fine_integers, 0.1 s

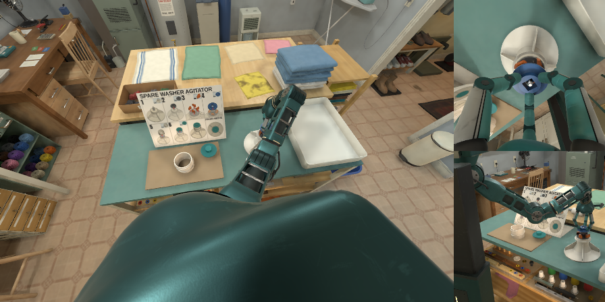R 408 -461 171, -1 0 -100, -99 16 1, 35, tips 0 -25 152, 23 13 152, -23 13 152. Camera 88 -34 767, 43 -26 -86, -51 -86 0
40766,-46118,17090,20285,-23919,-34,3527,0,-2501,15166,2284,1319,15188,-2288,1321,15162

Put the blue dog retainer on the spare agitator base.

40683,-46085,16791,20287,-23916,-37,2063,0,-1809,14881,1370,768,14792,-1361,763,14779
